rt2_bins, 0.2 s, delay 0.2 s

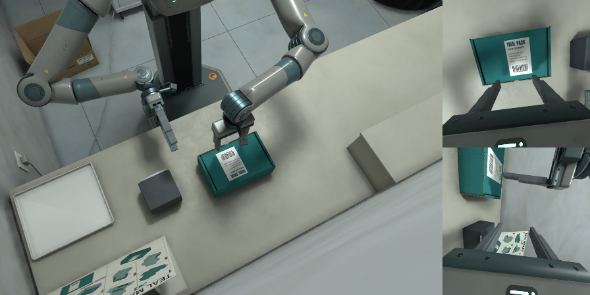R 557 -266 1040, 99 0 -12, 12 0 99, 75. L 610 -77 988, 1 0 -100, 0 -100 0, 89. Base. Camera 981 -347 2084, -31 20 -93, 44 90 5

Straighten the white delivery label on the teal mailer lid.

0 128 128 128 128 128 128 76 119 143 143 128 128 128 75 128 128 128
